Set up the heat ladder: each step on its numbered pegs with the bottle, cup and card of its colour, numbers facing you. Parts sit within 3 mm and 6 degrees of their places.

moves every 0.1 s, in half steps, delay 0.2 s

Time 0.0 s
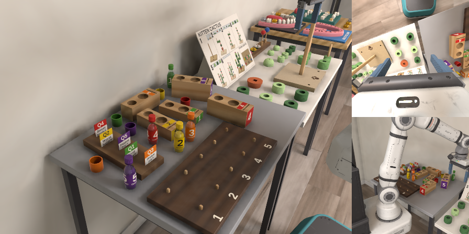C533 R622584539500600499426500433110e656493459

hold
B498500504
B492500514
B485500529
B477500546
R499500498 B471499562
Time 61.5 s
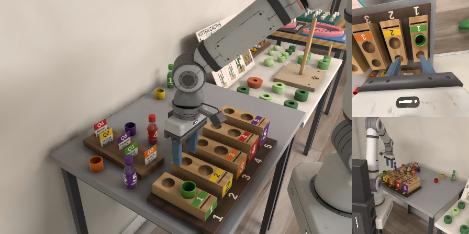C533 R507628406500600499438499421055e583516398

R480502639
R480500639
R480502639
R480502639
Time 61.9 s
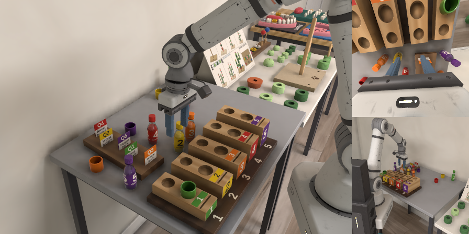C533 R503628435500600499438499421055e577518407

R480504639
R480506639
R480512639
R480520639
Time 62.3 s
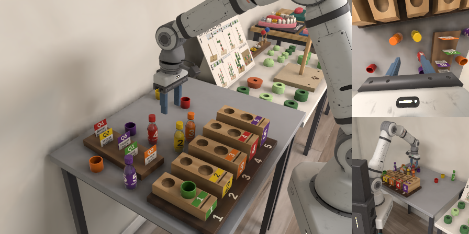C533 R498628464500600499439499421055e569525420

R479528637
R479536637
R479542637
R479546637
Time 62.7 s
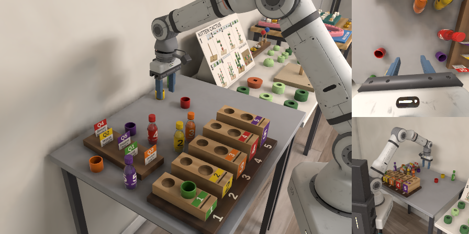C533 R493632493500600499439499421055e560536437

R480548634
R481544620
R485540600
R489530562
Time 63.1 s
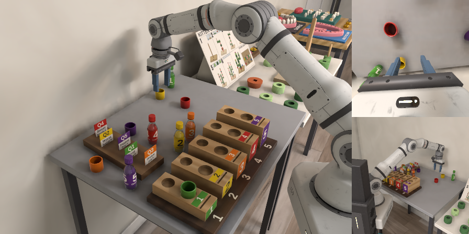C533 R489641522500600499439499421055e552557456

R495522530
R497510508
R499506503
hold
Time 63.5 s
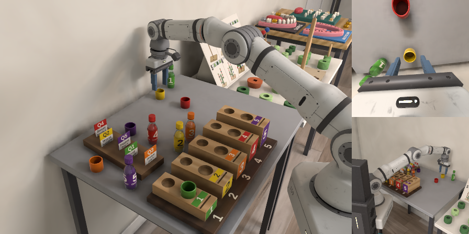C533 R487646533500600500439500421055e549576465

hold
hold
R500502500
R501506502
R501518502
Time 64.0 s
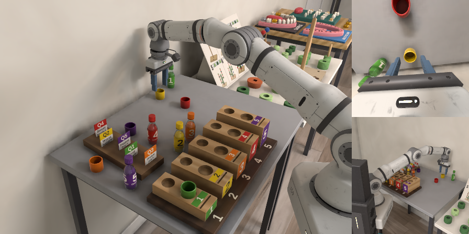C533 R486647534500600500439500421055e548577465

R501526502
R500530500
R500528500
R500522500
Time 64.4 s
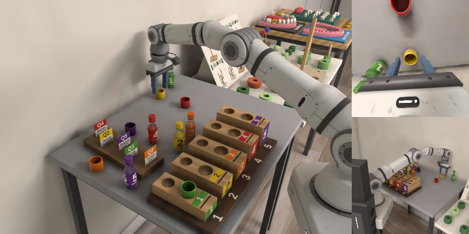C533 R487650534500600500439500421055e548578466

R500512500
R500504500
hold
R500500500500502500481
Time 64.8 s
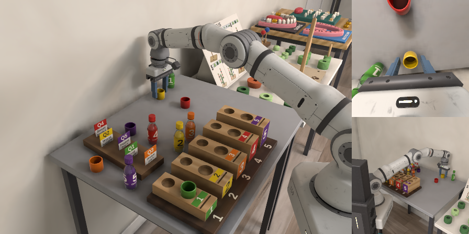C533 R487655534500600500439500421055e548580466

hold
hold
hold
hold
hold
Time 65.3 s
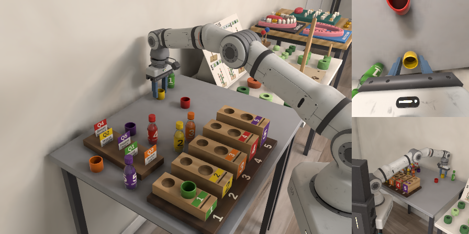C533 R486655534500600500438500422042e548580466

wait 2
R500488500
R501470497
R503438489
R508410476
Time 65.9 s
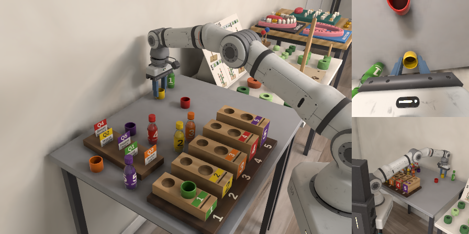C533 R486653534500600500438500422038e548580466

R515392443
R523394409
R530412383
R534438374
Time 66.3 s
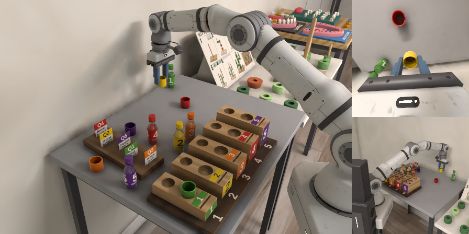C533 R489635525500600500438500422038e551565461

R536468369
R536488369499502498500
R536498369
R536500369
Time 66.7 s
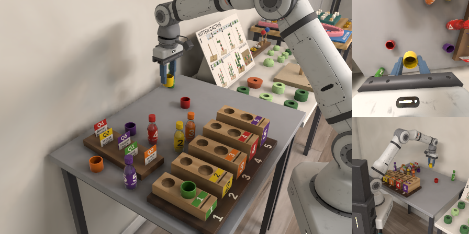C533 R497623498500600500438500422038e561538442

R536500369
R534500370
R534500370
R534500370498502501500
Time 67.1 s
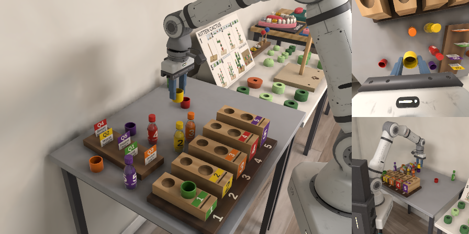C533 R505624470500600501437501422038e571525425

R534504370
R533510368
R533518368
R534524370
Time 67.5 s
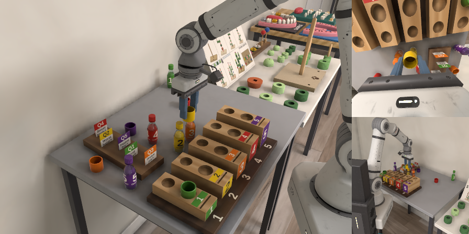C533 R513624443499600501436500423038e582517410

R533530377
R528536389
R518536421497502499500
R510534454
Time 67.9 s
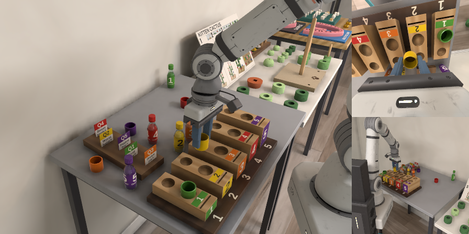C533 R521630416500600501436500423038e591514401

R504526482
R499518494
R497510499
R498506501
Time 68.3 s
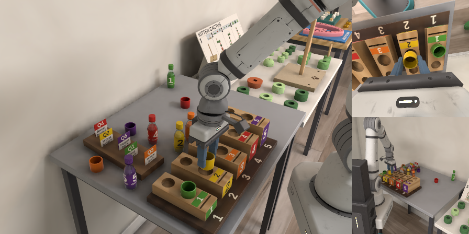C533 R523636407500600500436500423038e590514399

hold
hold
R500500500
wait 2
R500502500
R500506500
R500508500
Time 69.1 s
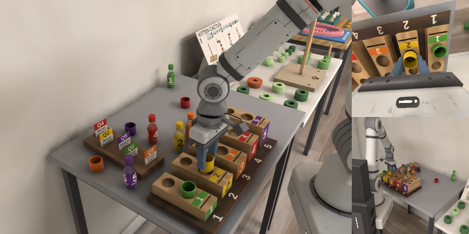C533 R523637407500600500436500423038e588514399

R500508500
R500510500
R500512500
R500512500
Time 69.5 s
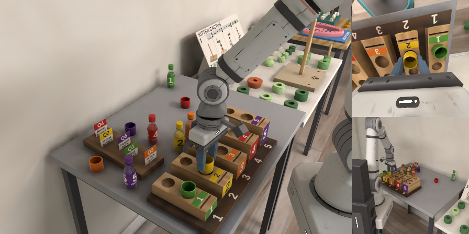C533 R523639407500600500436500423038e587515399

R500510500
R500508500
R500506500
hold
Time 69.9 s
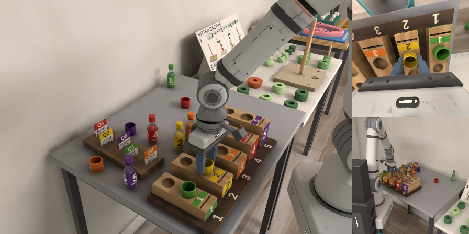C533 R523642407500600500436500423038e585515399

hold
R500500500500500500512
hold
hold
R500498500
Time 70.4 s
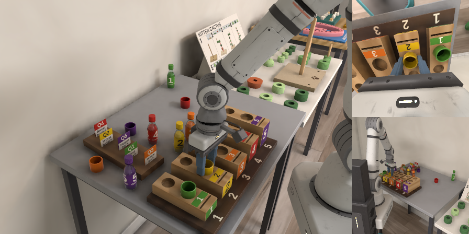C533 R523642407500600500436500423038e584515399

hold
hold
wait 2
R500486500500500500505
R498470501
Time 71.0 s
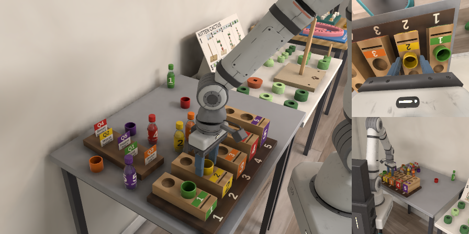C533 R523642407500600500436500423050e584515399

R492460506
R480460517
R450474537
R420490555
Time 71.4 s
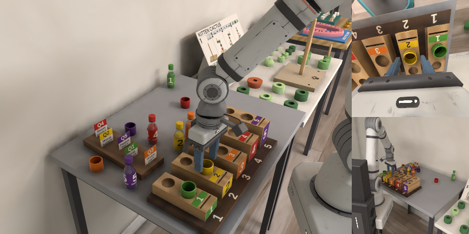C533 R522637408500600500436500423055e588514399

R395500563
R386502562
R380500551
R375500542
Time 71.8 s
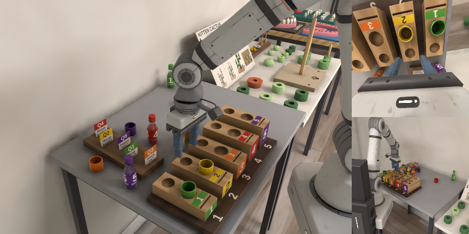C533 R506633418500600499436500423055e577518403

R372502531
R371506520
R367514508
R368524498
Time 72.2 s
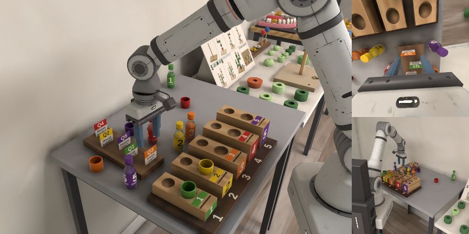C533 R480633427501600499436500423055e557529409

R383538491
R403546487
R440544488
R474538493
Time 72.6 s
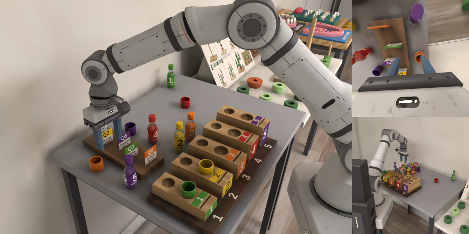C533 R452638428501600500436500423055e537547411

R492524497
R499512498501500502500
hold
R502500499
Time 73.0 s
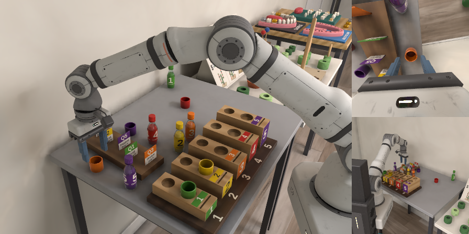C533 R444646426501600500436500423055e529556411

hold
hold
R500502500
R499506498
R499518498
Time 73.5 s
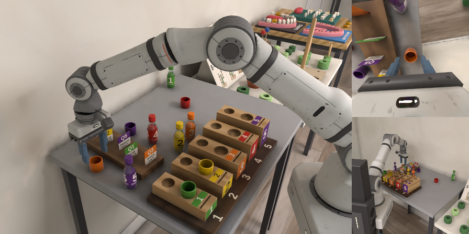C533 R444647426500600500436500423055e529556410

R500526500
R503530501
R500528500
R500520500
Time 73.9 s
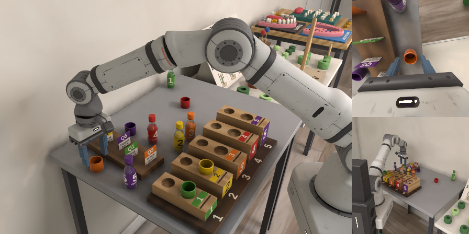C533 R444650426500600500436500423055e528557411

R500512500
hold
hold
R500500500500500500481
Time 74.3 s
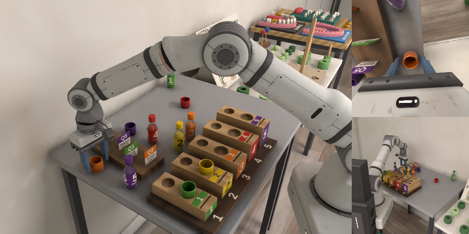C533 R444655426500600500436500423055e527559411

hold
hold
hold
hold
hold
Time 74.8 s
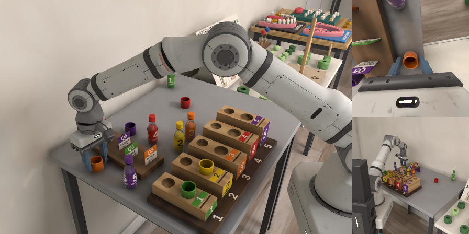C533 R444655426500600500436500423043e527559411

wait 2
R502486499
R502468499
R511436499
R527412500
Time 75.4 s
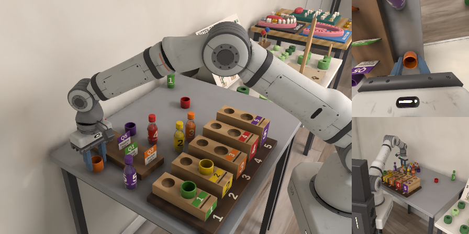C533 R444654426500600500436500423038e528559411

R565410500
R600428498500502500500
R623456497
R634482498
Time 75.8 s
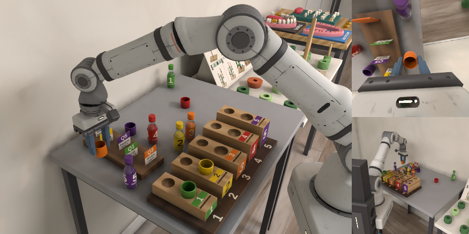C533 R451639426500600500436500423038e536547410

R639498498
R639500495499502498500
R639500495
R639500498
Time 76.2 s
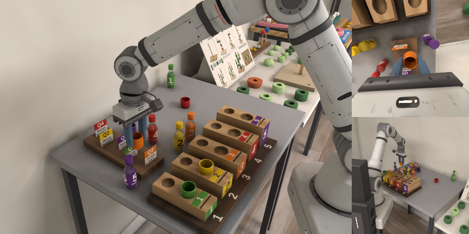C533 R478633425499600500435500424038e557528408

R639500498
R638500496
R631500497501502497500
R621500498
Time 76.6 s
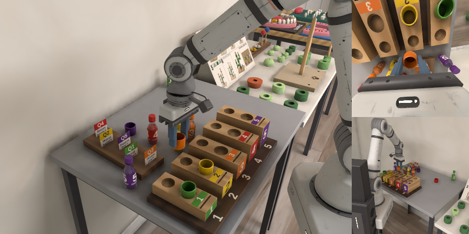C533 R508633425499600500435499424038e578518405

R585502499
R549502499
R521506501
R506506499
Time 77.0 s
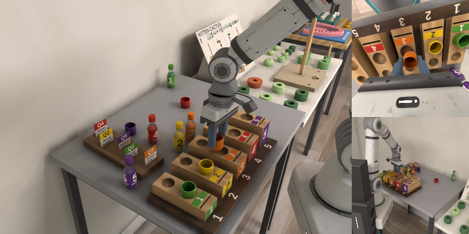C533 R532633424500600500434500425038e597513401

R500504500
R498502501
R500502500
hold
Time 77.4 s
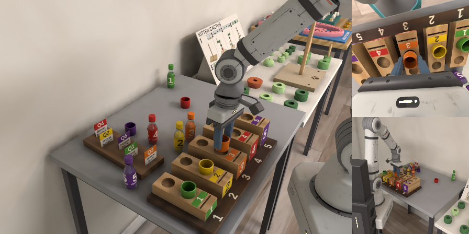C533 R535635424500600500434500425038e598513401

hold
hold
R500502500
R500506500
R500508500
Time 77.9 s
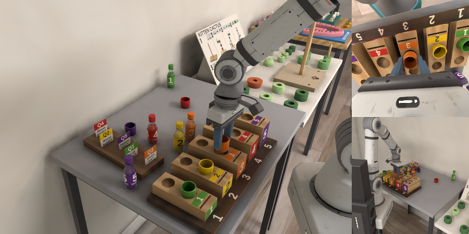C533 R535635424501600500434500425038e598513401

R500508500
R500510500
R500512500
R500512500
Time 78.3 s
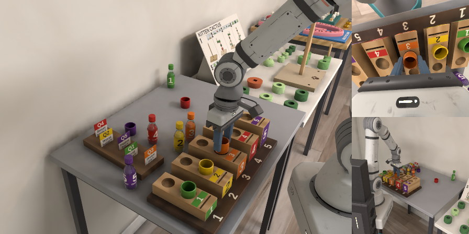C533 R535637424501600500434500425038e596513401

R500510500
R500508500
R500506500
hold
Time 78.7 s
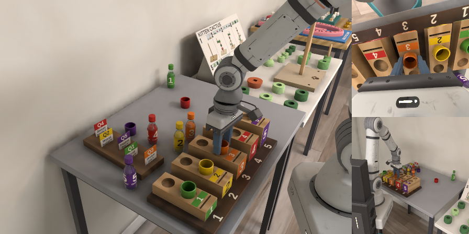C533 R535639424501600500434501425038e594513402

hold
R500500500500500500512
hold
hold
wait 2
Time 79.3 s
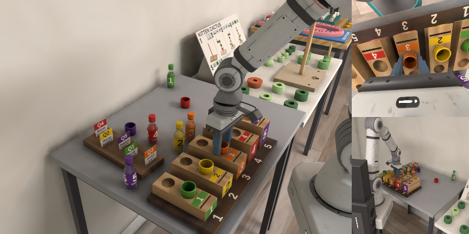C533 R535640424500600500434500425041e594513402

hold
R500486500500500500505
R500470500
R497450508
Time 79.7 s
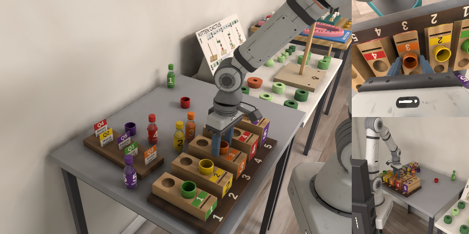C533 R535639424501600500434500425054e594513402

R494442523
R487458557
R479482590
R474498615
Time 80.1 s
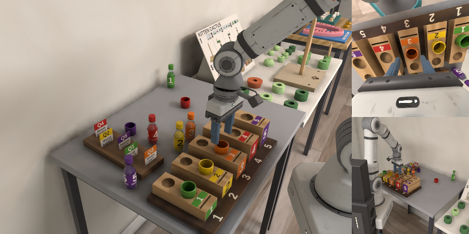C533 R534629428500600500434500425055e600512400

R472500625
R471500630
R469502631
R469502631
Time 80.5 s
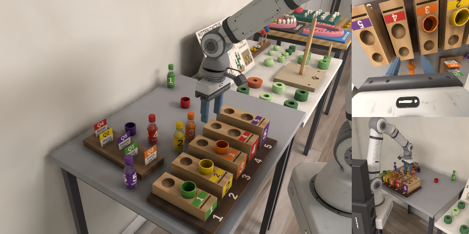C533 R529628449500600499434500425055e591514409

R471504630
R472512632
R469522631
R471536630
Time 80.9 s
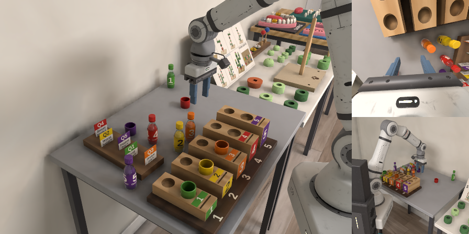C533 R521628480500600499434500425055e580521424

R471548626
R474558610
R478560588
R486550552
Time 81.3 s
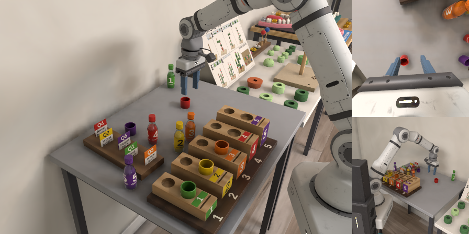C533 R515636507500600499434500425055e570534443

R494538523
R497522506
R498512501
hold
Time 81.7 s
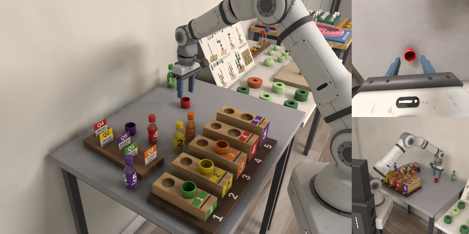C533 R512646516500600500434500425055e564544453

hold
R500500500
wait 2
R502502499500502500500
R502506499
R503516501
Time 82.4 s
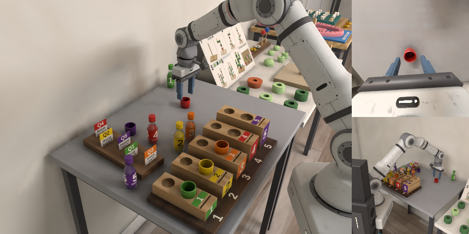C533 R512647516500600500434500425055e564545453

R500528500
R500532500
R500530500
R502520499
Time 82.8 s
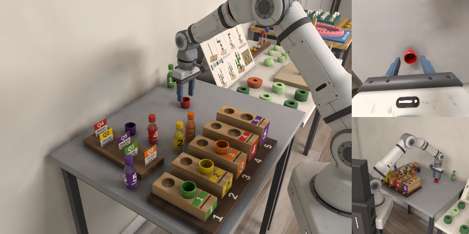C533 R512650516500600500433500426055e563546454

R500510500
R500504500
hold
hold
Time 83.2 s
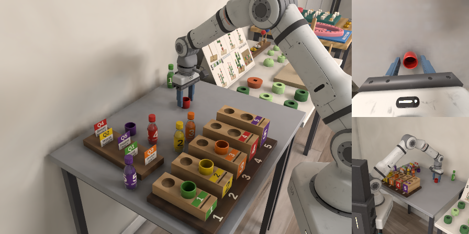C533 R512655516500600500433500426055e562548456

R500498500500500500481
hold
hold
hold
